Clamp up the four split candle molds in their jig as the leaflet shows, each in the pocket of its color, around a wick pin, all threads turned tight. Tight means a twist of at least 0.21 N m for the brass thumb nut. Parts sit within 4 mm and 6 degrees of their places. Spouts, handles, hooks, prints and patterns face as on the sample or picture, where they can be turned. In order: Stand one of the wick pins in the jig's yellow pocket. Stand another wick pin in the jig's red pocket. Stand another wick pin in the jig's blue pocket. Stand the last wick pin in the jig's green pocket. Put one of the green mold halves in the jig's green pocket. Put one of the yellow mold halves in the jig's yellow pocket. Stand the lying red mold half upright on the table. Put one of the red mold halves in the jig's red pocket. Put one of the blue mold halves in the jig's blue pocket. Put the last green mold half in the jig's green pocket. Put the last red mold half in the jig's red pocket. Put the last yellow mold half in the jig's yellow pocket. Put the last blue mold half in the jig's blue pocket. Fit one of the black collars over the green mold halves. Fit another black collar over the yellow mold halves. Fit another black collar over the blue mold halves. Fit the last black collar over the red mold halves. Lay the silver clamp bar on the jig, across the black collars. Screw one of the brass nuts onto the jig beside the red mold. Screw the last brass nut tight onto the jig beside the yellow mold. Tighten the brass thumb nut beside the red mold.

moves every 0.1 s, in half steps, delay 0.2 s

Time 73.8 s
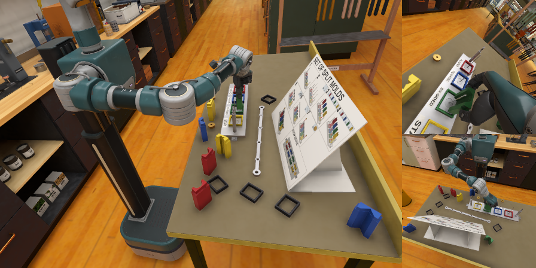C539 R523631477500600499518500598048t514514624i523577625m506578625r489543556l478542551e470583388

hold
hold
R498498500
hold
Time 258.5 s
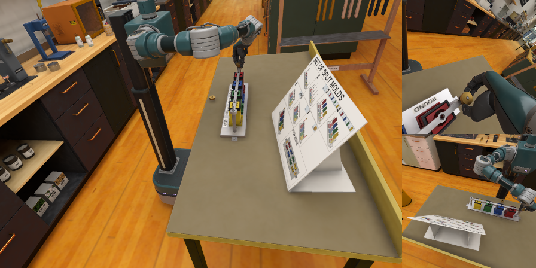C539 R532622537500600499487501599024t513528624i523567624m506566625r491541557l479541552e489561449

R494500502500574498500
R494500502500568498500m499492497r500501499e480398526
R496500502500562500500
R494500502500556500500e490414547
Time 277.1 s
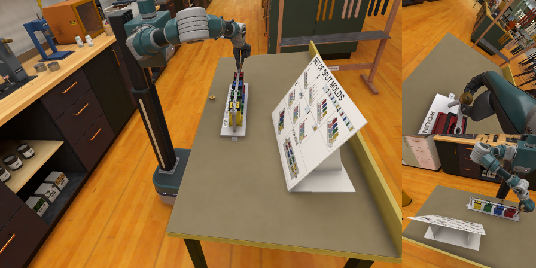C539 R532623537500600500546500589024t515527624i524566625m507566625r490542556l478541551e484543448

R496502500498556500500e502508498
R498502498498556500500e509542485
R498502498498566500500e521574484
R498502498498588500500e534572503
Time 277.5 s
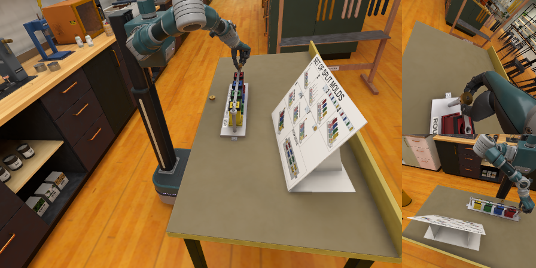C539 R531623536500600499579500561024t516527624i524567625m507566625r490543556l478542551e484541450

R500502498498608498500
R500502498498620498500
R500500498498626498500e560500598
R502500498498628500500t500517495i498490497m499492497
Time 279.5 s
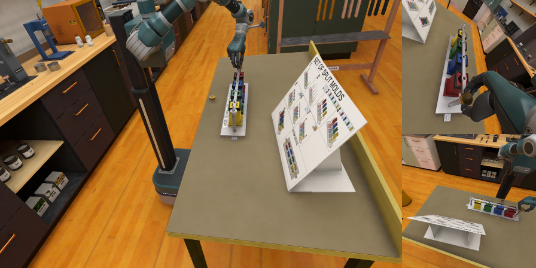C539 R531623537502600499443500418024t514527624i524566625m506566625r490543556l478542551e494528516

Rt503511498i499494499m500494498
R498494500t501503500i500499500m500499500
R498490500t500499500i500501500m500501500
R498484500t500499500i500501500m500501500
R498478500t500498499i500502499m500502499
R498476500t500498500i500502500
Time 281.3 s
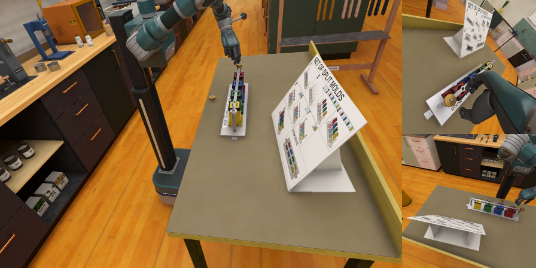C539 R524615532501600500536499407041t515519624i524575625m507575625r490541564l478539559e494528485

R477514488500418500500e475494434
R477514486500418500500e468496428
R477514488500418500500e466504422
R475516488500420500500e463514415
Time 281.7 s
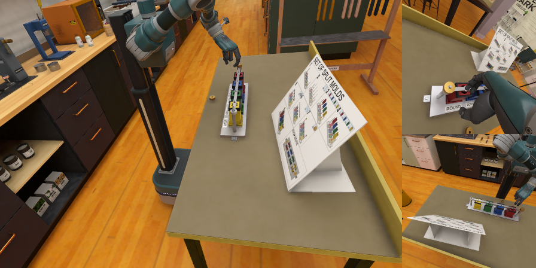C539 R520617529501600499581499441041t515519624i524575625m507575625r490541565l478539559e489527472

R475518488500420500500e459518411
R475520488500418500500e451524409
R475520488500418500500e445526412
R473520486500418500500e441530414
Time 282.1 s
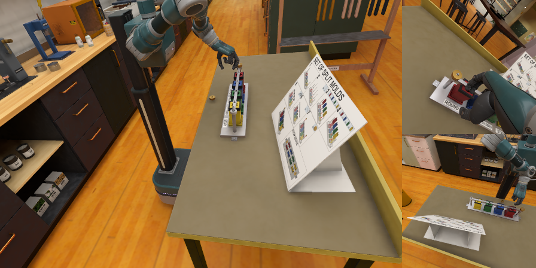C539 R515621526501600499600499494041t515519624i524575625m507575625r490541565l478539559e481530455

R471522484500418500500e439552408
R467526483500418502500e439574406
R463530483500420500500e442556426
R461528485500424500500e458506469
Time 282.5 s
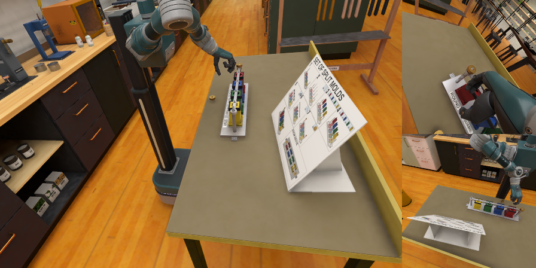C539 R509625523500600499587500549041t515519624i524575625m507575625r490541565l478539559e470539437

R461528487500428500500
R469524490500440500500
R477520490500454500500e504454528
R481518491500462500500e498506494
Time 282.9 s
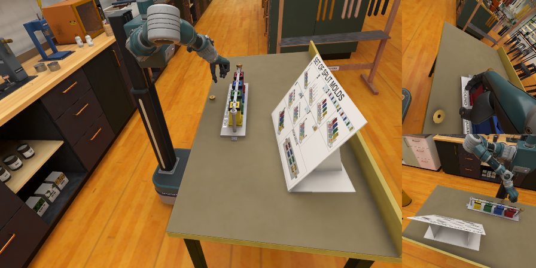C539 R502631519500600499552501585041t515519624i524575625m507575625r490541565l478539559e464536436

R477520492500464500500e487562459
R473526490500458500500e479602439
R465540487500446500500e477628438
R463550485500440500500e482626453
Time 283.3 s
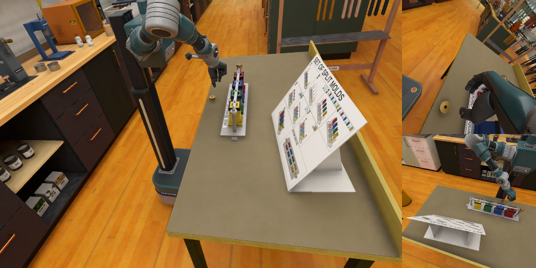C539 R498635516500600499528501596041t515519624i524575625m507575625r490541565l478539559e463543431

R471550488500454500500e492598477
R486538495500474500500
R494520500
hold
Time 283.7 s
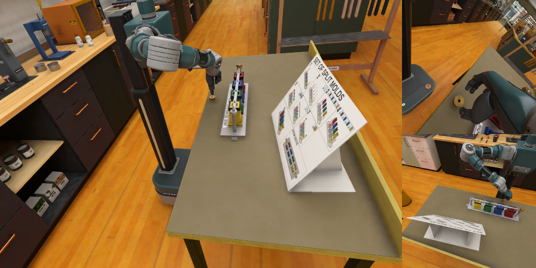C539 R492644513500600499494501600041t515519624i524575625m507575625r490541565l478539559e461562425

hold
R498500502
hold
R498508504
R498520506e502520498
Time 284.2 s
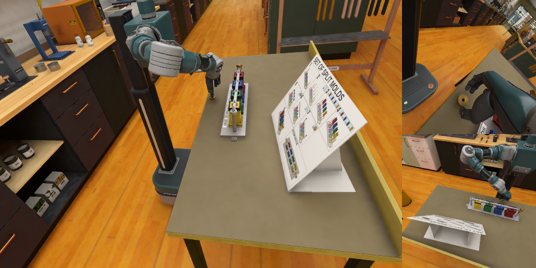C539 R492646513500600499492501600041t515519624i524575625m507575625r490541565l478539559e461563425

R498528506500500498500e502528498
R500528504e500532498
R500520502
R498510502
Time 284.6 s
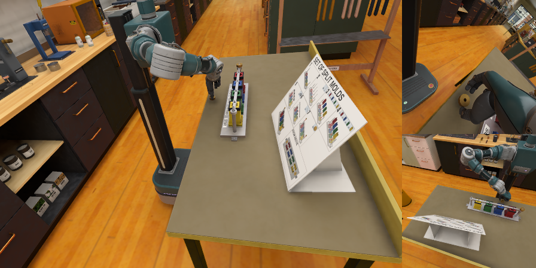C539 R492650514501600499492501600041t515519624i524575625m507575625r490541565l478539559e462567425

hold
hold
hold
R498502502t500504500i500497500m500496500
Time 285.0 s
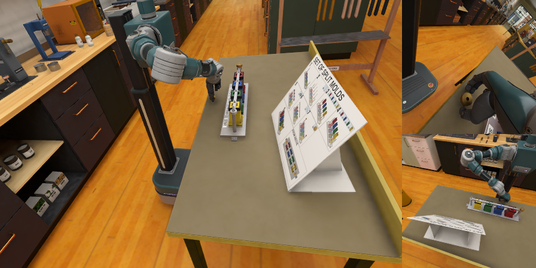C539 R492652514501600499492501600041t515519624i524575625m507575625r490541565l478539559e462568425

Rt500509500i500491500m500490500
R498504504t500511500i500489500m500489500
Rt500504499i500499500m500498499
R498500502t500508498i500500499m500498498r500500498l501500498
Rt501513496i499498498m499496497r500500497
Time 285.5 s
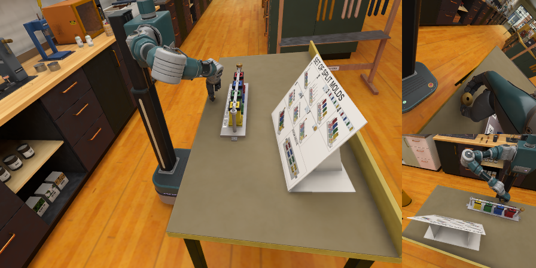C539 R492653514501600499492501600026t515525625i524566625m507567626r490541565l478539559e463569425

Ri499496499m499494498l501500497
Rt500509498m500493498r500500497
R498490504t500505499m500494499r500500497l501500497
R498480502
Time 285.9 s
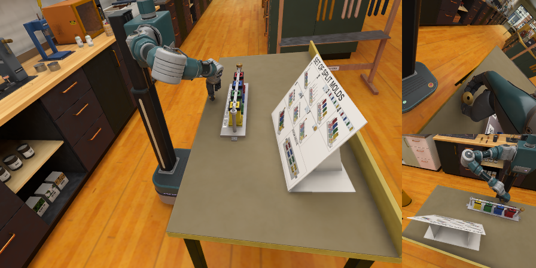C539 R492653514501600499492501600025t516528623i523568625m506568625r490541563l479539557e462569425

R500466502t500506499i500497500r500500497l500500498
R500460502t500507499l500500498
R498470504t500509498m500495498r500501497l500501498
Rt500511497i500497499l500501498
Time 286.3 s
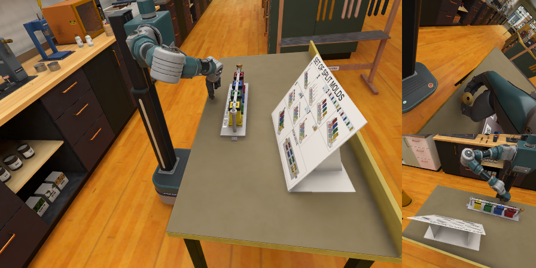C539 R492648514501600499492501600025t515527624i523567625m506567625r490540559l479539554e461567425

Rt500512497i499496499m500494498
Rr499501499l500501499
Rt500512497i499494498m500492497
Rr499501499l500501499
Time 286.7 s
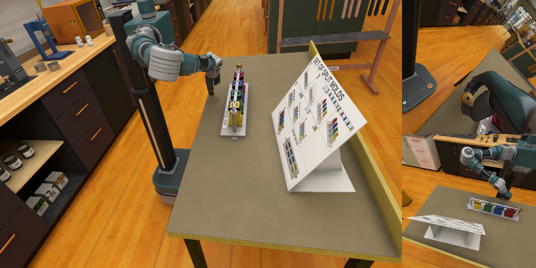C539 R492646514501600499492501600025t515528624i523567625m506568625r490541557l479540552e460566424

R498498500500498500500
R501492490500492500500
R506486475500486500500
R514476453500474500500
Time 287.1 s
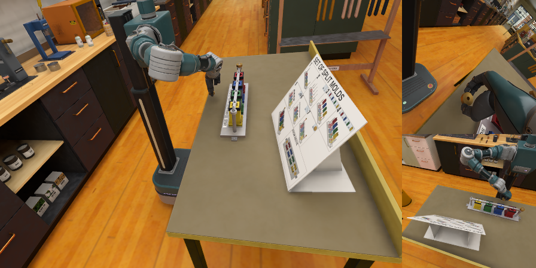C539 R492645514501600499491501600024t515527624i523566624m506567625r490542556l478541551e460566424

R519466432500462500500e473498490
R522456418500452500500e477490492
R523452412500448500500e488488497
R525450410500446500500e496484500
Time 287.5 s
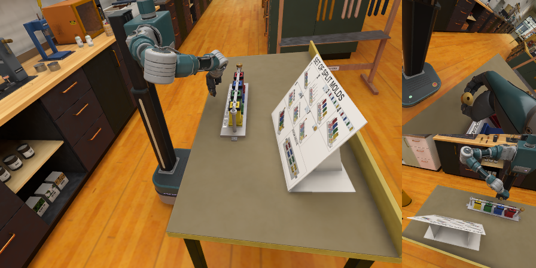C539 R495640503501600500471501596024t515527624i523566624m506567625r490542556l478541551e455566422

R525452408498446500500
R525450408498446500500
R525450408498446500500
R527452408498444500500
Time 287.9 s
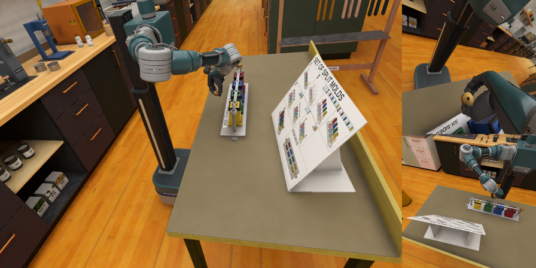C539 R500630484501600500439501579024t515527624i523566624m506567625r490542556l478541551e454563422

R527452408496444500500e519480511
R527452408496446500500e521476512
R525452408496446500500e517480511
R525456404498444500500e519476513
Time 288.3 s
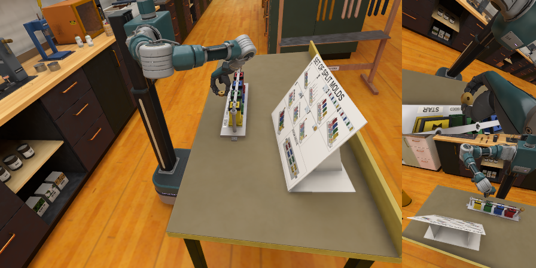C539 R506621466501600500414501551024t515527624i523566624m506567625r490542556l478541551e457560423

R525462404498444500500e517468515
R525478412496448500500e517462517
R520498426496456498500e517472515
R514516453496472498500e513488509
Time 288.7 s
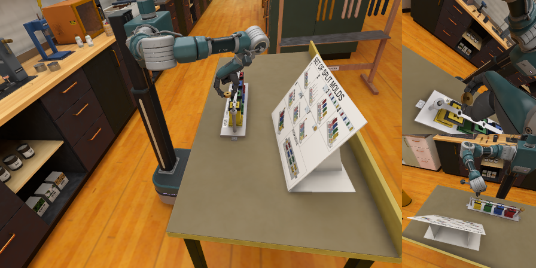C539 R511613446501600501401501516024t515527624i523566624m506567625r490542556l478541551e459554426

R506524477496486498500e508502503
R502518496
hold
R498500502
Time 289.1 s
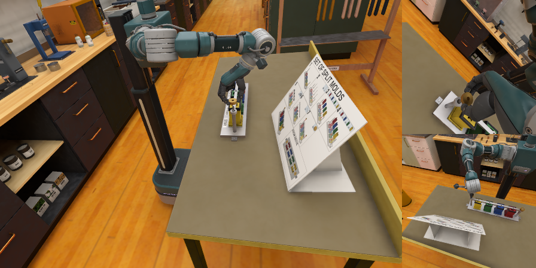C539 R514616438501600500400501499024t515527624i523566624m506567625r490542556l478541551e461553427

hold
hold
R496500502
R496502504
R496504504
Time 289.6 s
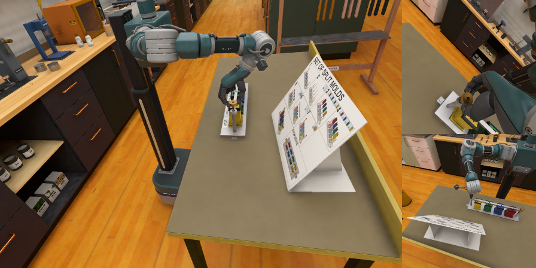C539 R514616437501600499400501499024t515527624i523566624m506567625r490542556l478541551e461553427

R498504504
R498506502
R498508502
hold
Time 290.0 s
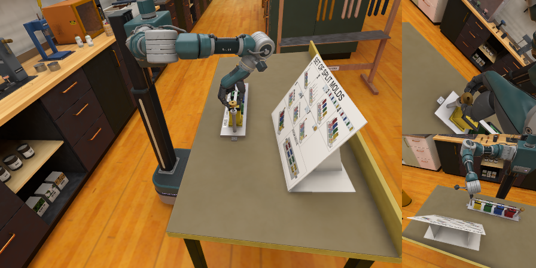C539 R513617438501600499400501499024t515527624i523566624m506567625r490542556l478541551e461553427

Rt502513497i499495499m500493498r500501500
hold
hold
hold
